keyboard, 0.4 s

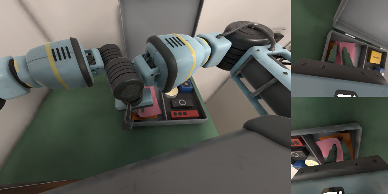R -26 364 195, 10 98 16, -98 12 -14, 18. L -58 364 388, 22 82 52, 95 -30 7, 18. Base. Camera 414, 0 81 58, 100 0 0

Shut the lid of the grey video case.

R> d4 r58 w12 i1 q7 l1 z5 L> a33 r51 k6 e1 j1
